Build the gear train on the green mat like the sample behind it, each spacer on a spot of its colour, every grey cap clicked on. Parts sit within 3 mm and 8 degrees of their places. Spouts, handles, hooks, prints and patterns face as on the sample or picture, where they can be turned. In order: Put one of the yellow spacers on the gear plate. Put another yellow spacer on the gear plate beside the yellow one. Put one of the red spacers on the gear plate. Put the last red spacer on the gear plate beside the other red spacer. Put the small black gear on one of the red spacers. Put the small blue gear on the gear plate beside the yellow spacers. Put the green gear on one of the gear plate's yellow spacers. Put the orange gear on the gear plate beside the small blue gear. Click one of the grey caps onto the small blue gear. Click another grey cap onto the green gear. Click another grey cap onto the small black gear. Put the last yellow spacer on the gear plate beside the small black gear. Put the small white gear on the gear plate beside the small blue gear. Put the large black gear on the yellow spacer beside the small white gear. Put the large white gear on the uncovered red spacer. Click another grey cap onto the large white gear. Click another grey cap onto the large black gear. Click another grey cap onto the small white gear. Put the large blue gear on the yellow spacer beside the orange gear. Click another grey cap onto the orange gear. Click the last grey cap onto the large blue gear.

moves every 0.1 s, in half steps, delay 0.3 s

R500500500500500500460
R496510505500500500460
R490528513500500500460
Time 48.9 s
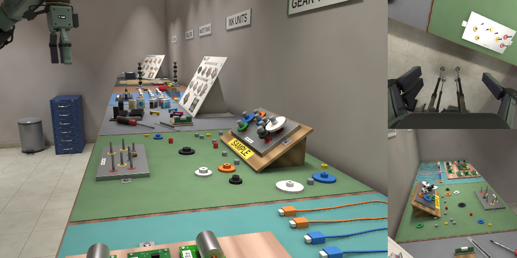C513 R409504478500600500552500414120e337479520

R483552525500500500460
R479570534500500500460
R474582540500500500460e454554527
R470590542500500500460e448558525
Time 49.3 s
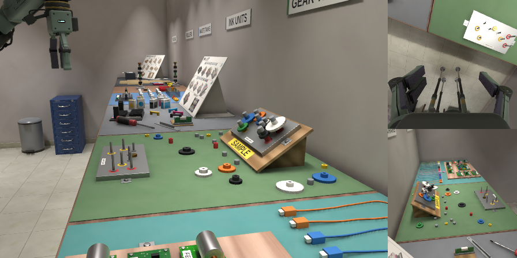C513 R407512482500600500552500414097e334483522

R471588541500500500460e445550518
R471590541500500500460e435528505
R471588541500500500460e436526501
R470586542500500500468
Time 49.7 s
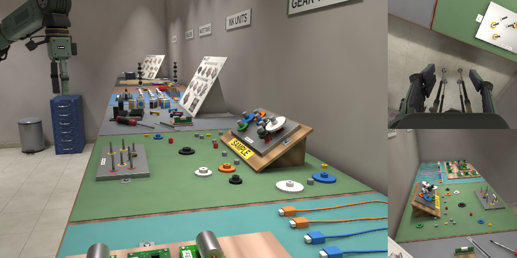C513 R401528490500600500552500414065e324495528

R472584539
R477580536
R484562523
R490542513
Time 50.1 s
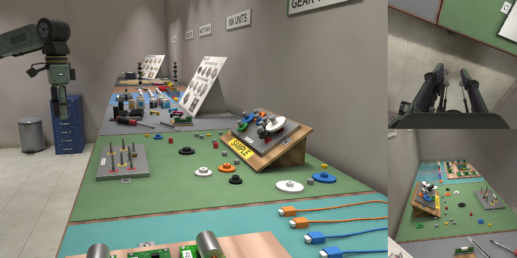C513 R395549499500600499552499414025e312503529

R496520505
hold
hold
hold
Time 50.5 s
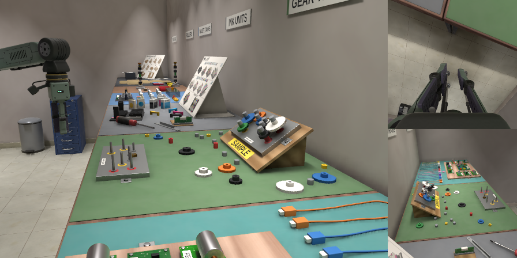C513 R393556502500600500552500414024e308509529

hold
B501501499
B506504495
B516509488
B527516480
B537522472
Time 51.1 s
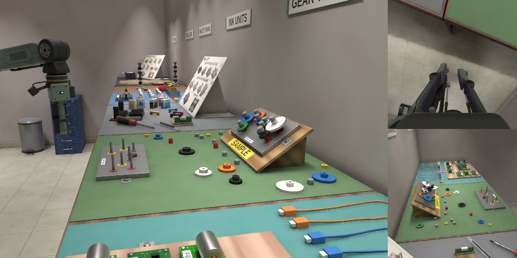C513 R394556502500600500551500414024e309509530

B546527465
B552530460
B557532457
B558533456
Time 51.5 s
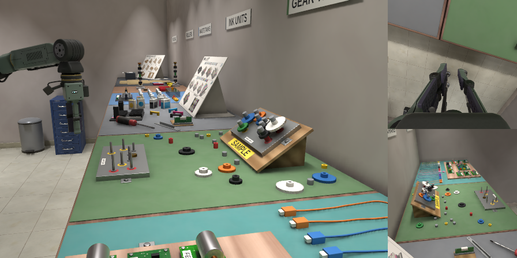C513 R408556507500600500545500411024e326509542

B559533456
B556532458
B550529461
B543525466
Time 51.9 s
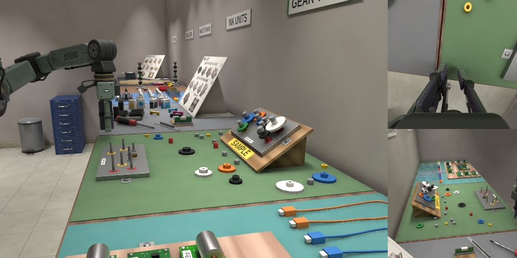C513 R437556515500600500531500405024e356509559

B537521471
B527516479
B516510488
hold
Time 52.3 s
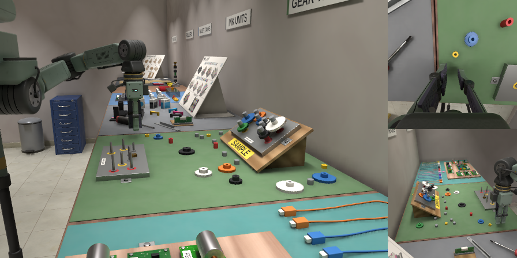C513 R454556518500600500523500403024e382509570

hold
hold
hold
hold
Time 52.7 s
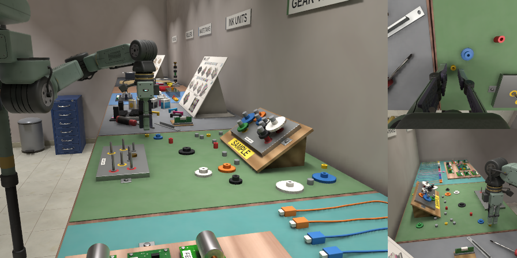C513 R458556518500600500521500402024e387509572

hold
hold
R504516498
R508532496500500500495
R505534496
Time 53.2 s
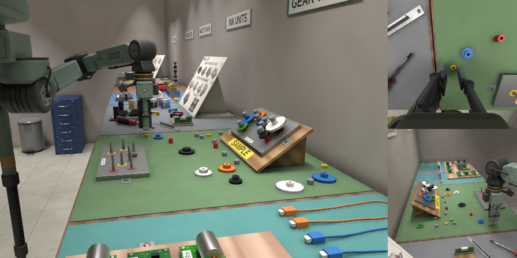C513 R458556518500600500521500402024e387509572

R501524498
R500512500
hold
hold
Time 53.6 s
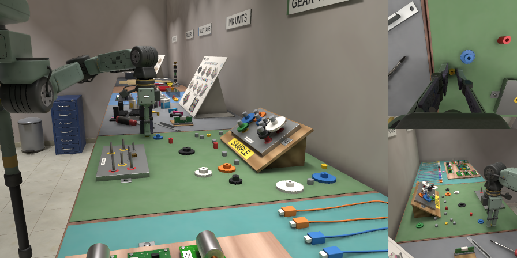C513 R459562517500600500521500402019e388512572

R500500500500500500481
hold
hold
hold
hold
